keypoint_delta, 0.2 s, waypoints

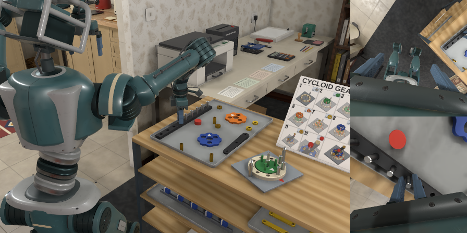R 15 743 1355, 0 100 -1, 18 -1 -98, 19. L -358 408 1310, 0 100 0, 98 0 -19, 110. Base. Camera 780, -1 47 88, 100 1 0

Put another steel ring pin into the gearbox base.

R500500499503500483496500520 L500500500 B500500500
